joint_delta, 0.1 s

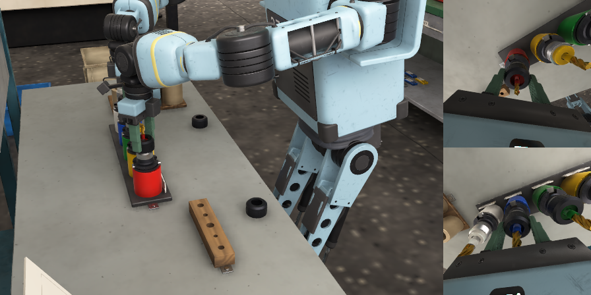R joints 91 35 -93 91 -98 82 64, 490 -180 146, 0 0 -100, 12 99 0, 49. L joints 97 21 -101 84 -91 78 -159, 492 91 151, -1 -1 -100, -67 -74 1, 49. Torso joints 506. Base. Camera 650 1184 727, -27 -84 -48, -95 31 0

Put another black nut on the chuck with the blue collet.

R499502502503499497771491 L502499502497496499418515 B500500500
